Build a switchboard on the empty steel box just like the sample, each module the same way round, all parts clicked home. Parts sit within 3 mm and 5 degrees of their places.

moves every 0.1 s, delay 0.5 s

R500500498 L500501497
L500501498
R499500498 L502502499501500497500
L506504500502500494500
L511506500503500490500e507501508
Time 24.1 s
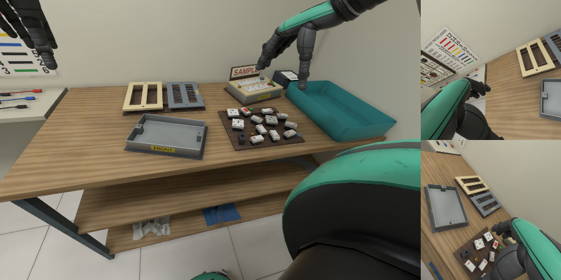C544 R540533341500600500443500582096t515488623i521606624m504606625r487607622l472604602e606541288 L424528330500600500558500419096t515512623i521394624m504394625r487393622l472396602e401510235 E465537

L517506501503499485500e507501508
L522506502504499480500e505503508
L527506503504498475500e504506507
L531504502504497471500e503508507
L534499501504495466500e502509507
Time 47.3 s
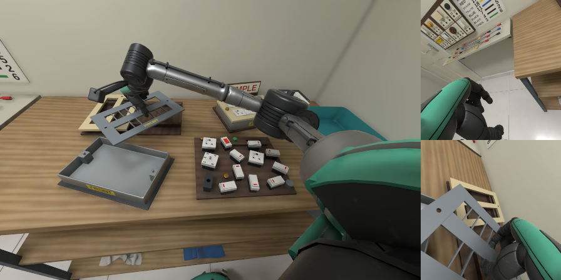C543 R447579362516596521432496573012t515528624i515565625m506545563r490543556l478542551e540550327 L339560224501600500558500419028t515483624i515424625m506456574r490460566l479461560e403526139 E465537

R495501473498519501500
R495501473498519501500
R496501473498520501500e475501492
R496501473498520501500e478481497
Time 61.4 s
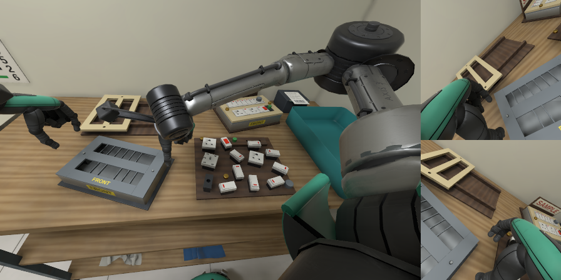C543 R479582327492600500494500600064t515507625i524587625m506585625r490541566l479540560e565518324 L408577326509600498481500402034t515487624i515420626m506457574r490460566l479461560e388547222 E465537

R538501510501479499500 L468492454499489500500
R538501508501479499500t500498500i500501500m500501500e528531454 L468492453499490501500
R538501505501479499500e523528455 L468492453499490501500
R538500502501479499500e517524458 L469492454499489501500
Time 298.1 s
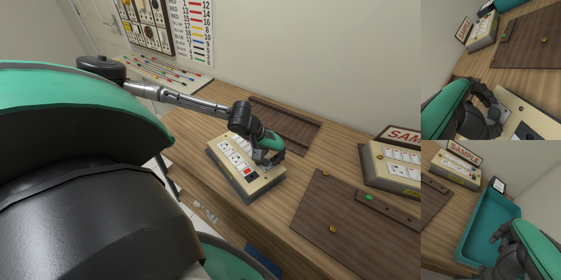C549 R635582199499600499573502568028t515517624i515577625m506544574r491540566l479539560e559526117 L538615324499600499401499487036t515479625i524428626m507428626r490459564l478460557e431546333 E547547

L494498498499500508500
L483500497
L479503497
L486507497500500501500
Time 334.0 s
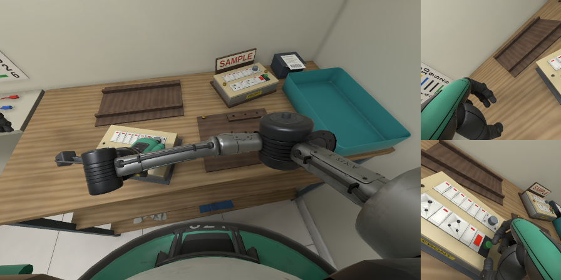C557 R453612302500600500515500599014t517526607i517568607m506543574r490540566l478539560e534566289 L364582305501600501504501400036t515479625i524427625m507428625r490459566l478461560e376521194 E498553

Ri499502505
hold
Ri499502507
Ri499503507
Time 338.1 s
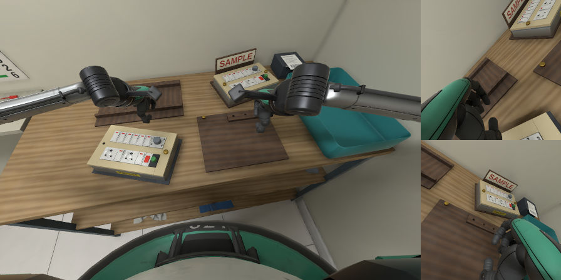C557 R534589325499600499504501600014t517526607i517568608m506543574r490540566l478539560e613541269 L450603343501600499492499400014t517473607i517433608m506456574r490460566l478461560e380542259 E498553

R556493490500499500500 L539510515e542509525
R555493490500498500500 L531511512501501500500
R555493490 L524513510501501500500
R555493489500499500500 L516519506
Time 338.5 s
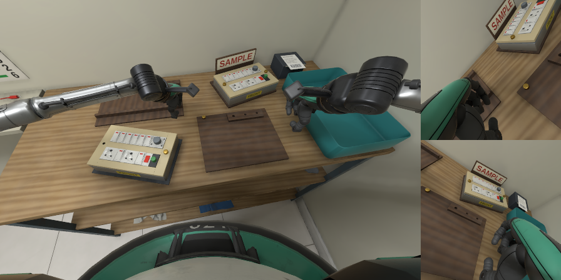C557 R557586323500600499502501600014t517526607i517568608m506543574r490540566l478539560e624533246 L470608352501600499489499401014t517473607i517433608m506456574r490460566l478461560e394548276 E498553

R555494489500499500500e496497479 L509524503
R551494490500498500500 L503525500
R544494492 L500521499
R535496493 L500514498
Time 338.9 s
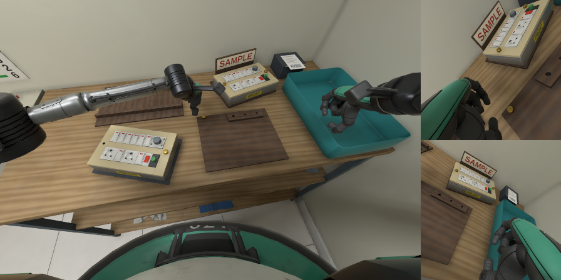C557 R582582319500600499499501600014t517526607i517568608m506543574r490540566l478539560e625522218 L487614360500600499486499401014t517473607i517433608m506456574r490460566l478461560e411553287 E498553

R524498495500499500500
R514499496
R506500497
hold
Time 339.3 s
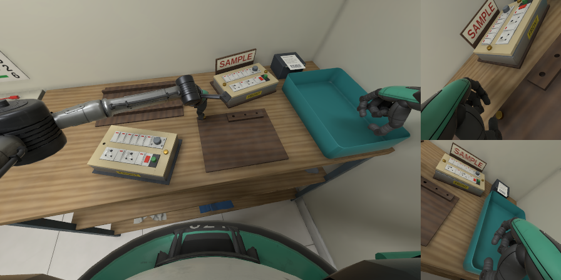C557 R601580316499600499498501600014t517526607i517568608m506543574r490540566l478539560e623520208 L489622361500600499486499401014t517473607i517433608m506456574r490460566l478461560e415556287 E498553

hold
hold
hold
hold
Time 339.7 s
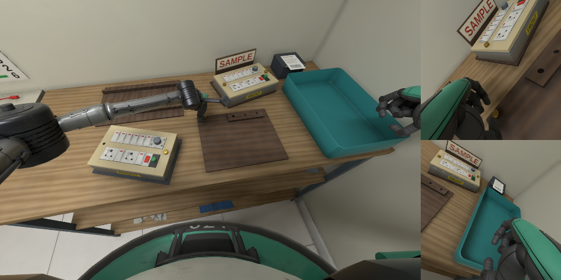C557 R610579315499600499497501600014t517526607i517568608m506543574r490540566l478539560e621519204 L489624361500600500486500401014t517473607i517433608m506456574r490460566l478461560e416558286 E498553

R500501498
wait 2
L499507498500501500500
L499512498
L499514498
L500510498
L500506498
L500503498
hold
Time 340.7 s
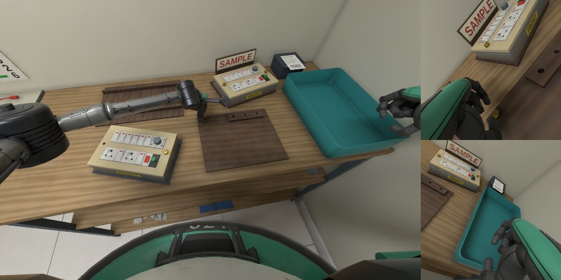C557 R610579315499600499497501600014t517526607i517568608m506543574r490540566l478539560e621519204 L489625361501600500486500401014t517473607i517433608m506456574r490460566l478461560e416558286 E498553

L499501498
hold
hold
hold
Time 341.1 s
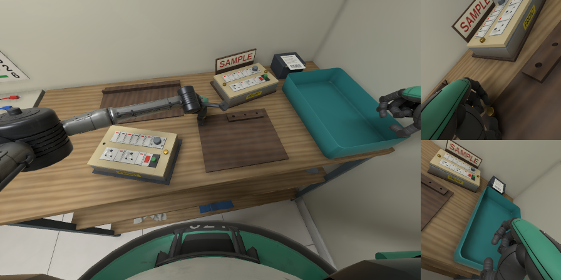C557 R610579315499600499497501600014t517526607i517568608m506543574r490540566l478539560e621519204 L489629361501600500485500401014t517473607i517433608m506456574r490460566l478461560e417560286 E498553

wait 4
Lt501495500i501505500
hold
Li500505500
Li500505500
Li501505500
Lt500498500i501505500
Lt500500499i500501499
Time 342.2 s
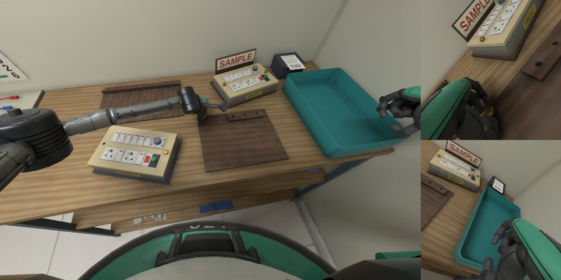C557 R610579315499600499497501600014t517526607i517568608m506543574r490540566l478539560e621519204 L489630361501600500486500401011t517471607i518435608m506456574r490460566l478461560e417560286 E498553

Lt500499498i500502498m500500499r500500498l501500499
Lt500498498m500500497r500500497l501500497
L499500498t500497499i500503499
L499498498m500500497r500500497l501500497
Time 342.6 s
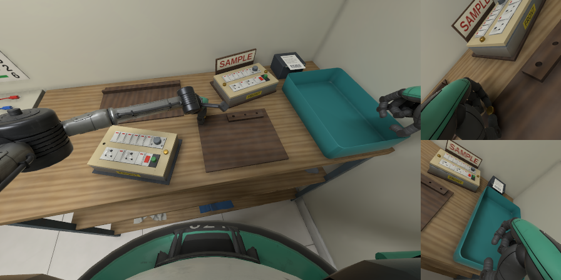C557 R610579315499600499497501600014t517526607i517568608m506543574r490540566l478539560e621519204 L489630361501600500486500401006t518468607i518440608m506456574r490460566l478461560e417560286 E498553

L500496498m500500497r500500497l500500497
L500491498i501504499m500500497r500500497
L500485498m500500497l500499498
L500478498e502489506
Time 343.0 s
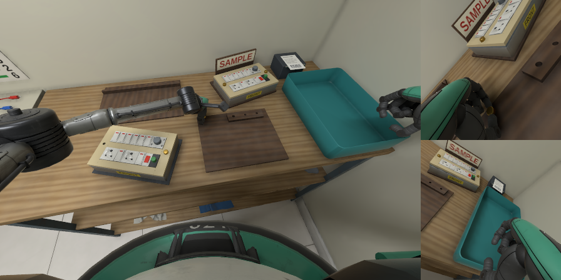C557 R610579315499600499497501600014t517526607i517568608m506543574r490540566l478539560e621519204 L489630361501600500486500401005t518468606i518441607m506456573r490460565l479461559e417560286 E498553

L500471498r500499499l500499499
L498469497
L494473495
L489481493
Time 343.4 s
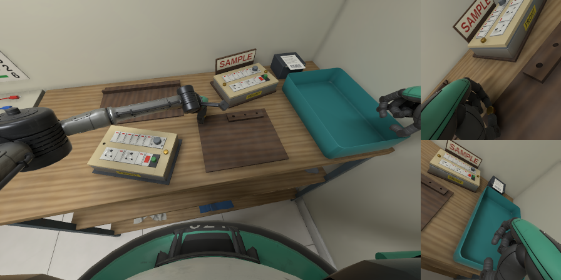C557 R610579315499600499497501600014t517526607i517568608m506543574r490540566l478539560e621519204 L489628361501600500486500401004t518467606i518441608m506456569r490460561l479461555e416559286 E498553

L482488491
L474494487
L466497484e475495487
L460500480e470494482
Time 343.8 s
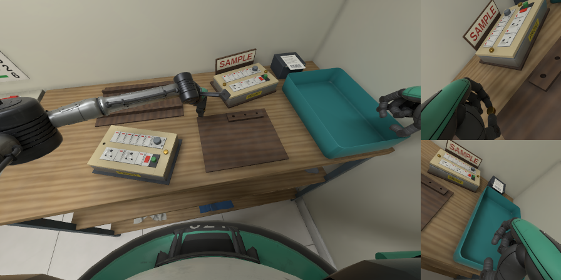C557 R610579315499600499497501600014t517526607i517568608m506543574r490540566l478539560e621519204 L489617361501600500486500401004t518467606i519441608m506456567r490459560l479460554e413554287 E498553

L455499478e468493477
L452499477e468493473
L451499477e469491470
L451501476e472491469
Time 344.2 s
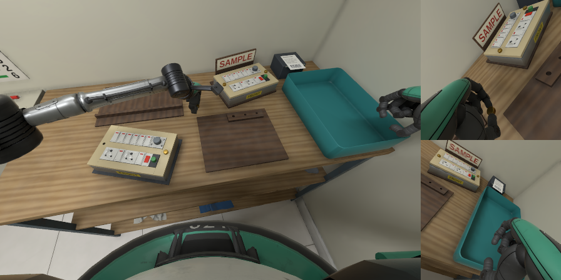C557 R610579315499600499497501600014t517526607i517568608m506543574r490540566l478539560e621519204 L480611356501600500486500401004t518467606i519441608m506456567r490459560l479460554e402551282 E498553

L452500477e474489468
L452500477500500500500
L452499477
L451499477
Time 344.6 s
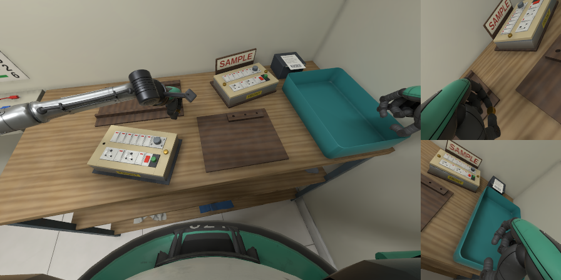C557 R610579315499600499497501600014t517526607i517568608m506543574r490540566l478539560e621519204 L464610349501600500486500401004t518467606i519441608m506456567r490459560l479460554e391548273 E498553

L451499477
L452500477
L453500477
L457500479
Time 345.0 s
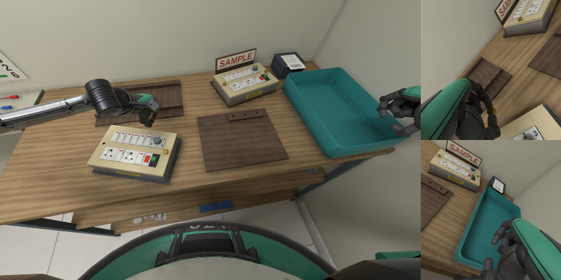C557 R610579314499600499497501600014t517526607i517568608m506543574r490540566l478539560e621519204 L442609339501600501486501401004t518467606i519441608m506456567r490459560l479460554e376541252 E498553

L464500483500500500500
L472503486
L478509489
L485514492
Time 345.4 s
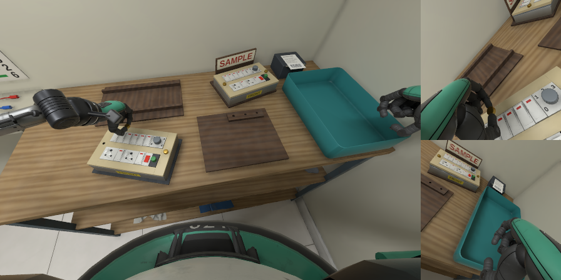C557 R610579315499600499497501600014t517526607i517568608m506543574r490540566l478539560e621519204 L422608330501600501486501401004t518467606i519441608m506456567r490459560l479460554e370534234 E498553

L492516495
L497513497
hold
hold
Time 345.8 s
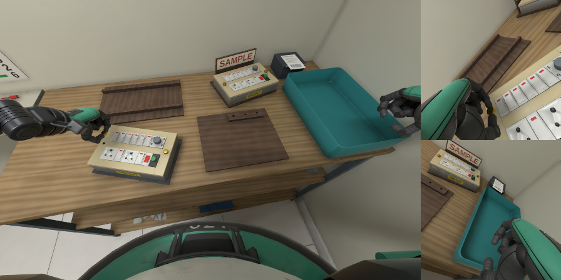C557 R610579315499600499497501600014t517526607i517568608m506543574r490540566l478539560e621519204 L408609324501600501485501401004t518467606i519441608m506456567r490459560l479460554e369530224 E498553

hold
L500501498
hold
L500504498
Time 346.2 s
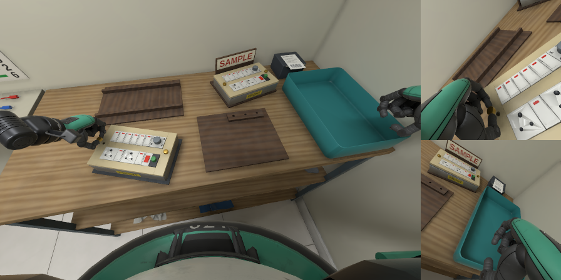C557 R610579314499600499497501600014t517526607i517568608m506543574r490540566l478539560e621519204 L405614322501600500485500401004t518467606i519441608m506456567r490459560l479460554e369530224 E498553

L501508499
L501511499
L500509499
L500506498
L500504498
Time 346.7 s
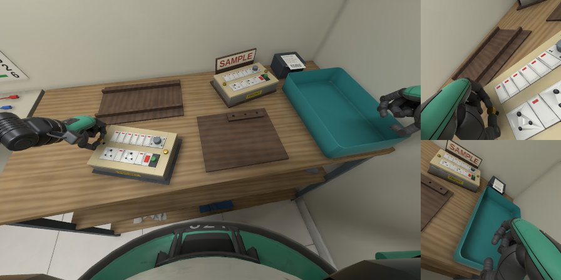C557 R610579315499600499497501600014t517526607i517568608m506543574r490540566l478539560e621519204 L405614322501600500485501401004t518467606i519441608m506456567r490459560l479460554e369530224 E498553

hold
hold
hold
hold
